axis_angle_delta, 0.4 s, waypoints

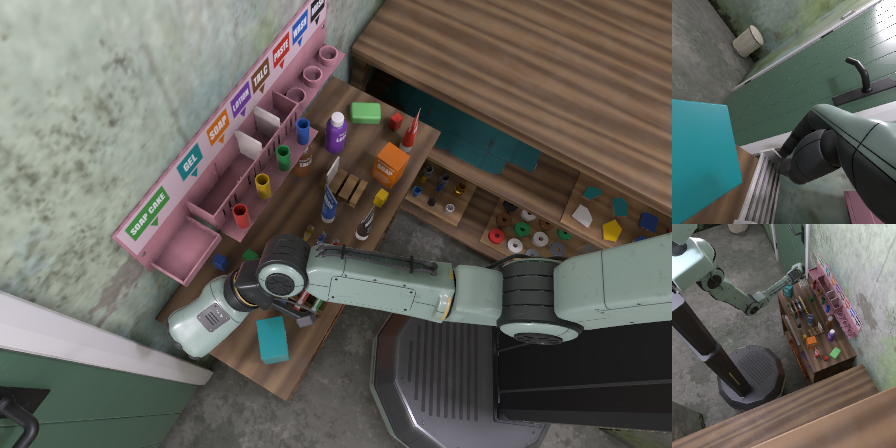R 702 48 828, 40 -17 -90, 59 80 11, 0, tips 19 49 148, 22 66 150, 8 52 85, -13 48 76. Camera 504 155 1654, -3 -37 -93, -99 -11 7

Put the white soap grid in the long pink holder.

position: -3.1 -1.8 11.8; rotation: -0.02 0.11 0.99 5.1; thumb: 0.2 1.8 -0.7; index: 0.3 -1.8 -0.7; middle: 0.0 0.0 -0.7; ring: 0.0 0.1 -0.5
